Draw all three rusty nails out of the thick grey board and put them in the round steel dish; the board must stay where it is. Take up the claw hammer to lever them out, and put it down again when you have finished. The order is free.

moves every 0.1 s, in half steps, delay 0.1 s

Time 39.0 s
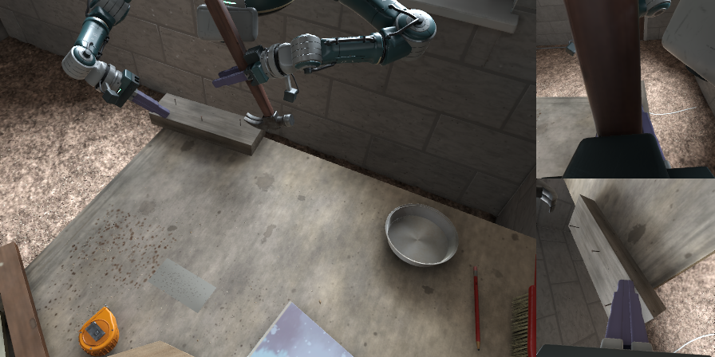C551 R433687455570571508432569476000e397640506 L470654448421552532538500593021e572620442

L503534524496512490500
L500534510496506490500
L500530504496502490500
L500522498
L502516498
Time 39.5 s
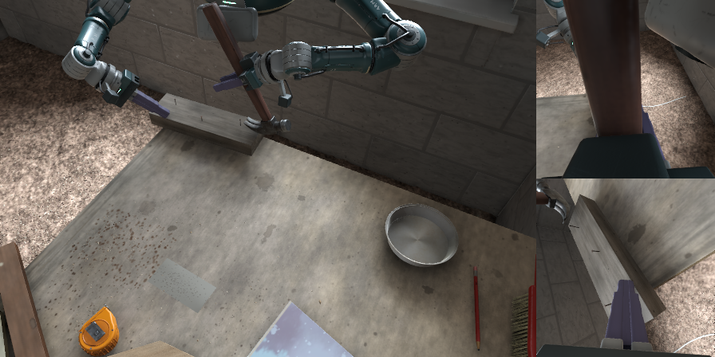C551 R433687455570571508432569476000e397640506 L469662453426556537545500589021e568626441

L502508498
hold
L504498498496500494500
hold
hold
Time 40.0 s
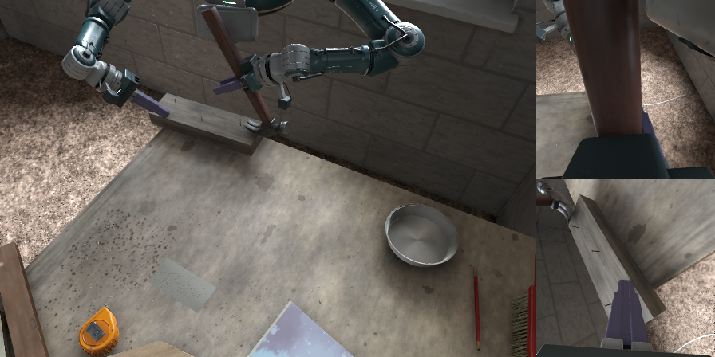C551 R433687455570571508432569476000e397640506 L469664453427558537545500589021e568627441

L502500498498500496500
hold
L502500500496500494500
L500502500
L496504502496500492500
L490506504496500492500
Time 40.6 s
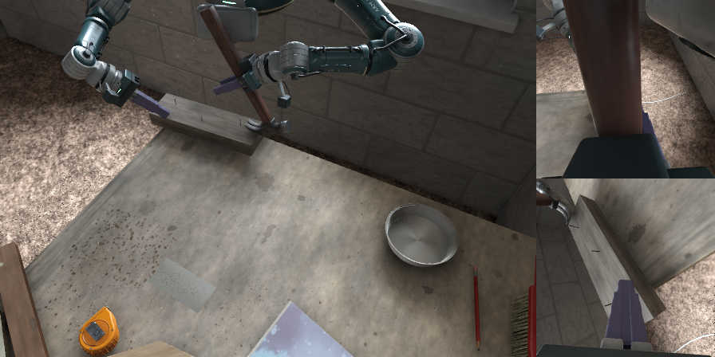C551 R433687455570571508432569476000e397640506 L469664454428559536545500589021e567627440

L486504507496500494500
L484502507
L484500509
L484498509
L482498509
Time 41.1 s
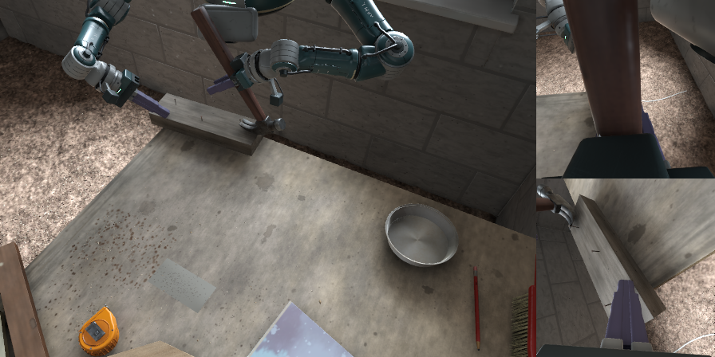C551 R433687455570571508432569476000e397640506 L465665456429561536545500589021e562631438

L480498509
L482500509
L486500507
L492498502
L498498500
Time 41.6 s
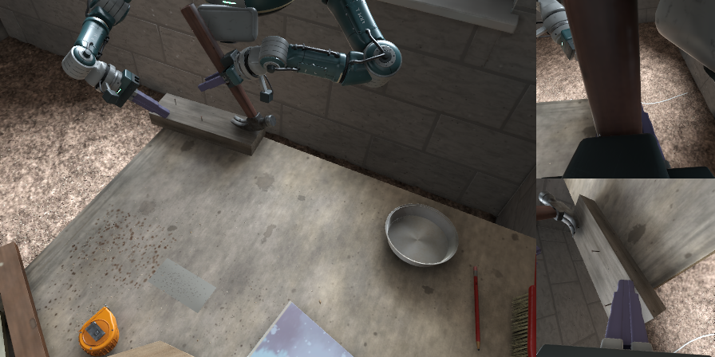C551 R433687455570571508432569476000e397640506 L459665459429561536545500589021e557635437

hold
hold
hold
L504500498
L506500496
hold
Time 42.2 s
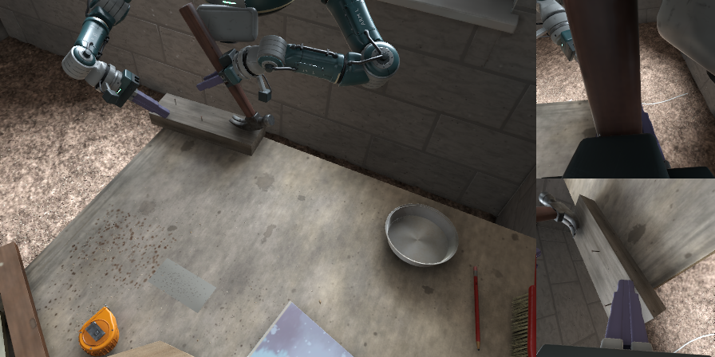C551 R433687455570571508432569476000e397640506 L459665459429561536545500589021e556635437

hold
hold
L504494496500500500500
L508488496504500506500
L514484495505500512500
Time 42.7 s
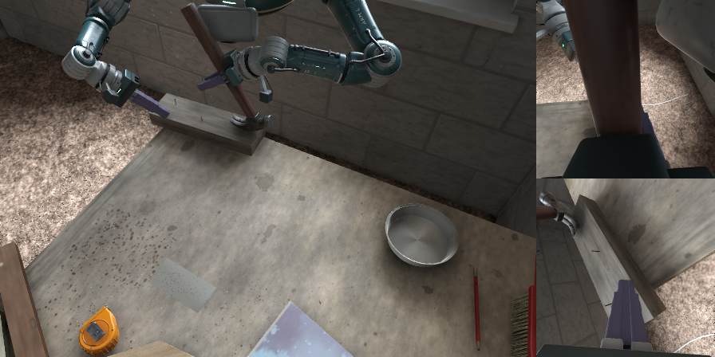C551 R433687455570571508432569476000e397640506 L459665458428559536545500589021e557635437

L516480493507502514500
L518476491509500516500
L521476489509500518500
L521480489509500516500
L521480489509500516500
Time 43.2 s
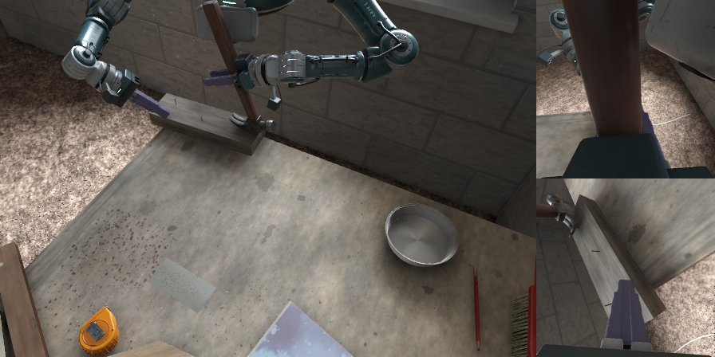C551 R433687455570571508432569476000e397640506 L463659456419541541545500589021e566631442

L518484491507500512500
L516488491504500508500
L516490493504500506500
L516492493504500506500
L514492493502502504500
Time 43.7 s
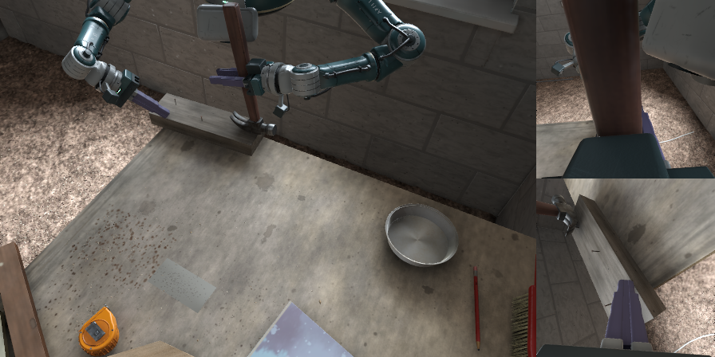C551 R433687455570571507432569476000e397640506 L467656454414527543545500590021e571631446

L516490493504500506500
L520488491504498508500e510494508
L523488489504498508500e512494511
L520488491504500508500e510494508
L518490491504498506500e510492508
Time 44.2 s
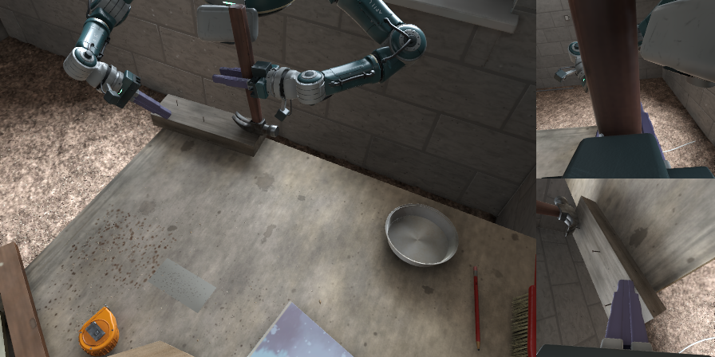C551 R435687454571571507433570475000e397641505 L469654453412519545545500589021e572632448

L516490491502498506500e510492506
L516490491502498506500e508494506
L516490491504498506500e508498510
L518490491504498508500e507500512
L512494497504500506500e504504508
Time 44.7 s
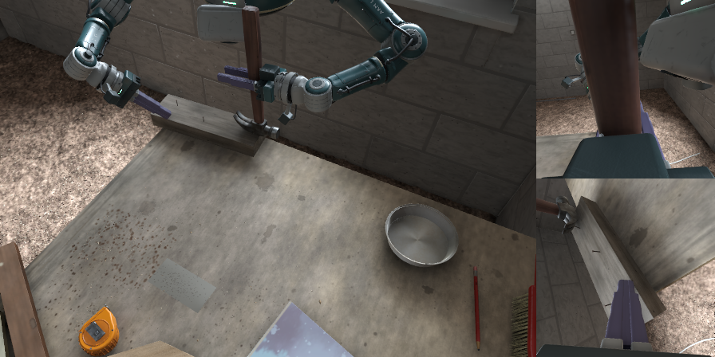C551 R435687454571571506433570475000e397641506 L472651451411510545545500589021e573633451

L506492500504502506500e500508508
L504494500502502504500e500508508
L502494500502500502500e500506506
Le500502502
L498498502500500500500e500500500
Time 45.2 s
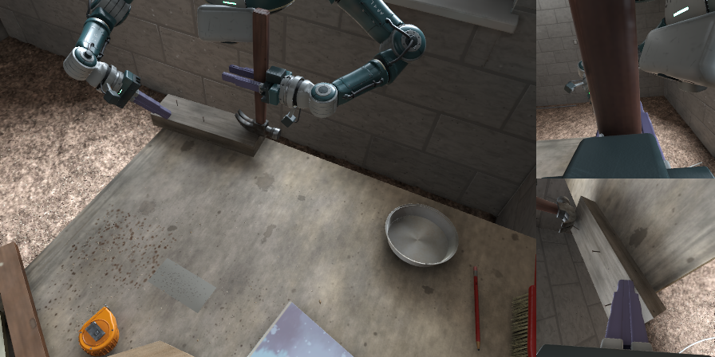C551 R435687454570571506433570475000e397641506 L475650450411503545545500589021e573635454

L498500502e500498498
Le500496496
hold
hold
hold
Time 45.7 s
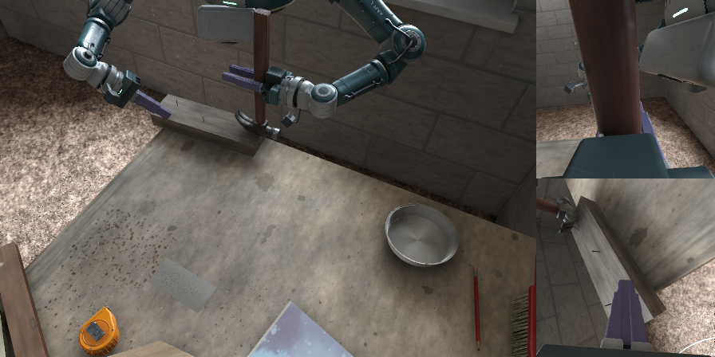C551 R435687454570571506433570475000e397641506 L475650450411502545545500589021e573635454

hold
hold
hold
hold
L498500502500500500500
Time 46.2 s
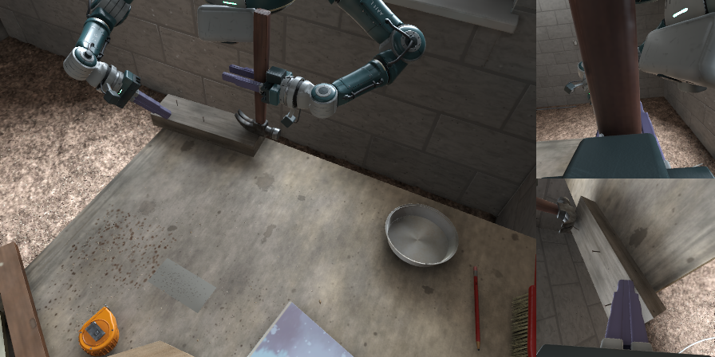C551 R435687454570571506432570475000e397641506 L475650450411502545545500589021e573635454

hold
hold
hold
L496492502498500496500
L494486504496500494500
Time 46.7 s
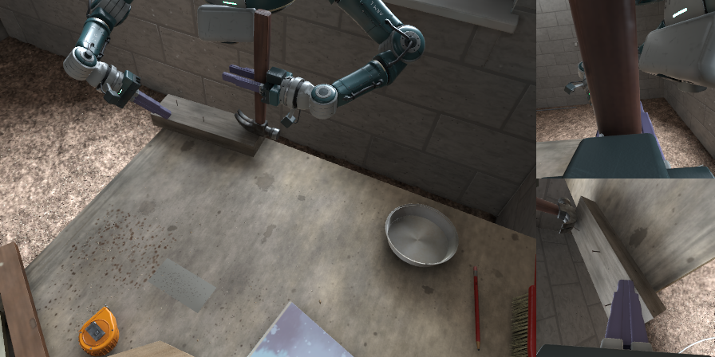C551 R435687454570571506432570475000e397641506 L475650451411502545545500589021e573636454

L492480504492500490500
L492474500491498486500
L500472490491494482500
L509476476489488481500e522446495
L522486465489484485500
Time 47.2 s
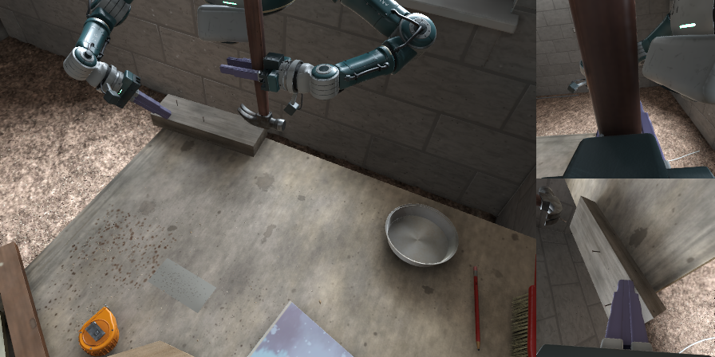C551 R435687454570571506432570475000e397641506 L475644449410515541542501591021e576627451

L530494455490484490500e525456515
L536500448490482492500e521482527
L545504440490478494500e520502541
L553508432490476494500e516514545
L560510423488474491500e512518543
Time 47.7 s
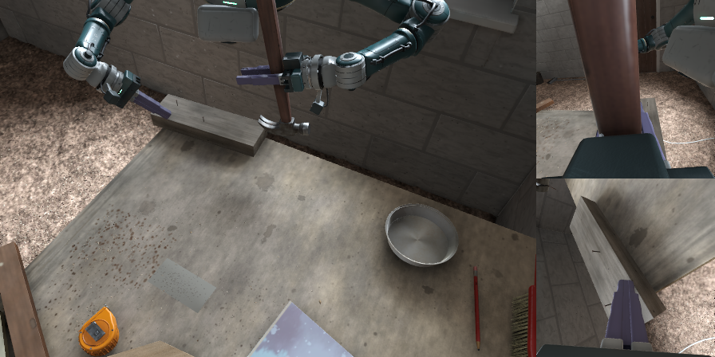C551 R435687454570571506432570475000e397641506 L485643435406526523525506597021e582620457

L564510415488472491500e508514534
L566512413490470492500e505508524
L566512411490470492500e503504514
L566512411490470490500e502500506
L566510411491470488500e502496500
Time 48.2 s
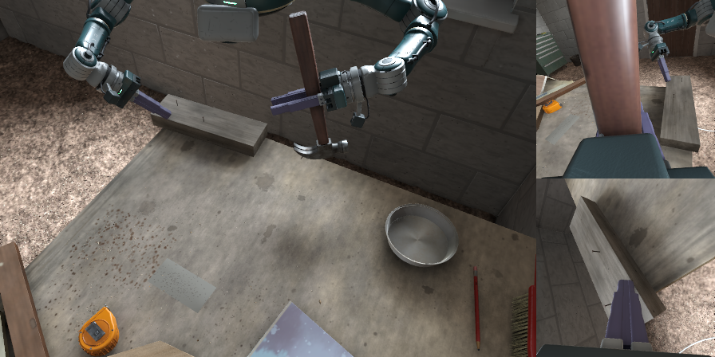C551 R435687454570571506432570475000e397641506 L503646413406533496501514599021e584623465

L568510411493468488500e502492498
L570512411493468488500e500490490
L570512411493470488500e499488484
L570512411493470488500e497486478
L570512413495470488500e495484472
